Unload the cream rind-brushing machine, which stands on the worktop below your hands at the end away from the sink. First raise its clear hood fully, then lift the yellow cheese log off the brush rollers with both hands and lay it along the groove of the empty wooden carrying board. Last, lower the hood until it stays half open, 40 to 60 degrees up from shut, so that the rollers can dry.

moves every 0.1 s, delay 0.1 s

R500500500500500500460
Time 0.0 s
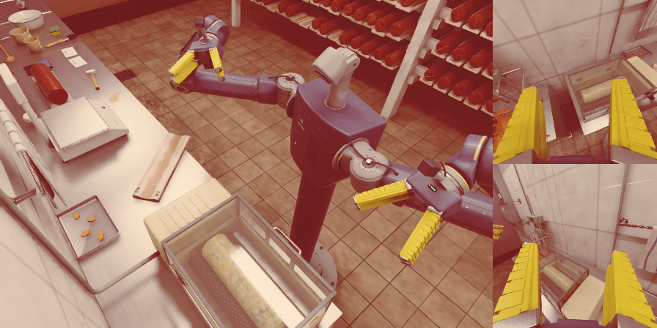C548 R469624445484507402404521518110e439687541 L568638331421550464461503592110e681663340

R504504497501499501460
R509510491503499502460
R516518484505498504500
R523525477508496507460
R527529472510494509460
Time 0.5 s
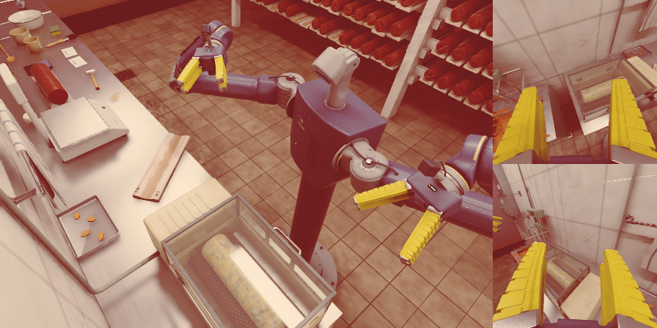C548 R475631438486513402402513515079e439686537 L568638331421550464461504592110e681663340

R529532470512494510460
R530532470513493511462
R530531471514493511500
R529531473514493511500
R528530474514493512500
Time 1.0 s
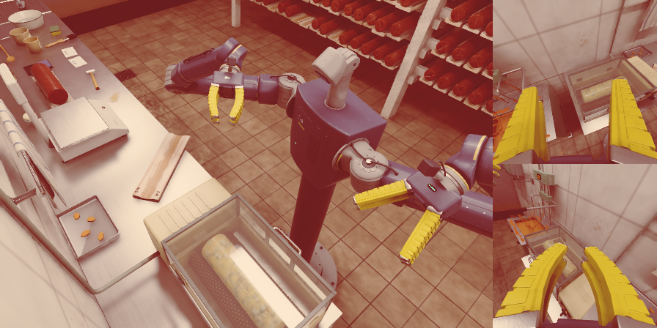C548 R491649422494535407401490503028e438675521 L568638331421550464461504592110e681663340

R528530476514493511500
R528531477513493511500
R529533479513493511500
R530534481514493511500
R530535482514493511500
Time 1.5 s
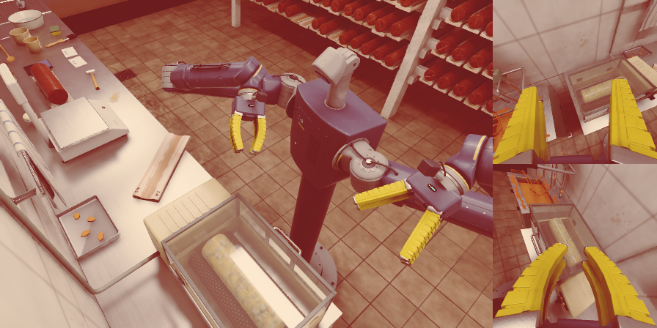C548 R507667410495557418406470485028e441662502 L568638331421550464461504592110e681663340

R530536482514493511500
R530539483514493512500
R530540483513493512500e520486452
R529541483513493511500
R527542482513493510500
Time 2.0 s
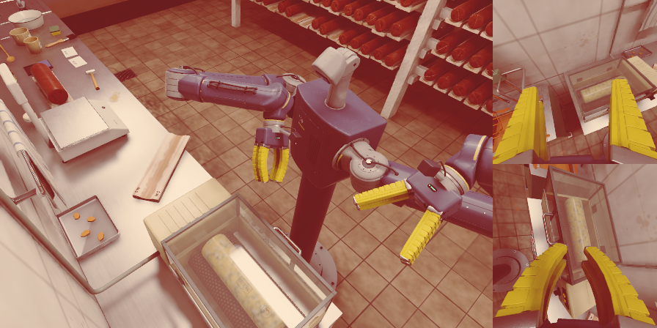C548 R524689399490574434417457464028e452653476 L568638331421550464461504592110e681663340

R526543482513493510500
R524544481512494510500
R520546481510495509500
R515548482507496506500
R510546483504497503500
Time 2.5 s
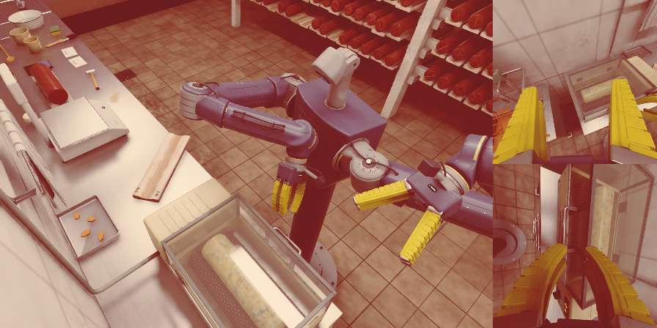C548 R536717388482585450431453445028e467654452 L568638331421550464461504592110e681663340

R505542484502499501500
R502535486e503527486
R499526489
R497520492
R497516492499500500472
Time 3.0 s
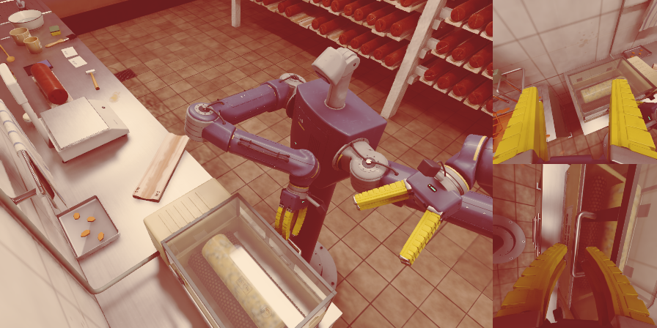C548 R536732382482585451431453445028e469666444 L568638331421550464461504592110e681663340

R497510494
R497504497
hold
hold
R500499499
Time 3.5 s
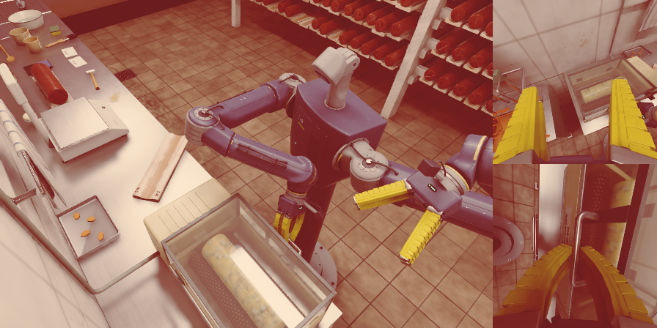C548 R535735380482585450431453445010e469668444 L568638331421550464461503592110e681663340

hold
hold
hold
R498491497499500501500
R496480495498500502500
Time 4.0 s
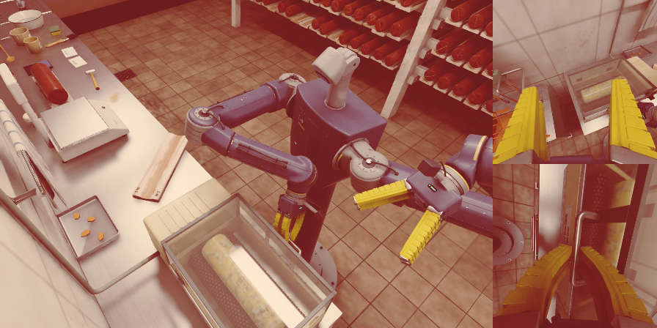C548 R535733380481585450432452445009e469667444 L568638331421550464461503592110e681663340

R492467491497500503500
R488458488496500504500
R484452485495500505500
R480451483495500505500
R477451480495501505500
